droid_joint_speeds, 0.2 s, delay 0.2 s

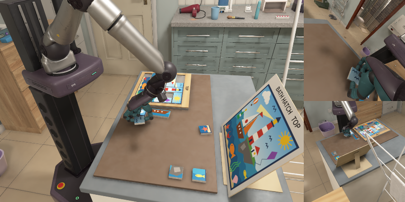R joints 4 53 23 91 148 -78 -5, 459 16 16, 0 0 -100, -78 -62 0, 22, tips 16 21 106, 17 72 107, 7 44 70, -10 40 63, -21 40 57. Torso joints 718. Camera 883 -477 579, -48 66 -58, 83 55 -5

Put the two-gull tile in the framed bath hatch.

[-0.30, -0.23, 0.22, 0.39, -0.77, 0.21, -0.66, 0.92, 0.000, 0.000, 0.000, 0.000, 0.000, 0.000, 0.000, 0.000, -0.010, 0.000, 0.002, -0.008, -0.001, 0.003, -0.007, 0.000]
